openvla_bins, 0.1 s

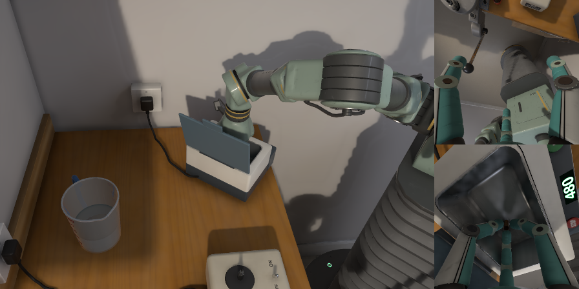R 36 37 996, -8 72 69, 100 7 4, 14, tips 0 -15 147, 13 7 146, -13 7 146. L 406 64 518, -7 72 69, -80 -45 40, 142, tips 0 82 147, 71 -41 147, -71 -41 147. Camera 786, 7 -72 -69

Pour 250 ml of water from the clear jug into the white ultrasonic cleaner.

128 126 126 128 128 128 26 128 128 128 128 128 128 128 128 128 128 126 126 128 128 128 255 128 128 128 128 128 128 128 128 128
